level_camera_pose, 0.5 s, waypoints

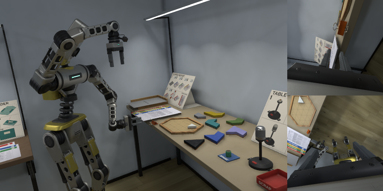R -166 108 1427, 0 100 0, -42 0 -91, 110. L -92 574 1746, 94 3 35, -2 100 -1, 28. Base. Camera 599, -2 22 98, 99 11 0
R458527607500600500458500409110 L477644686594503535498600499028 B500500500

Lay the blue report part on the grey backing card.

L477645686594500534500600501028
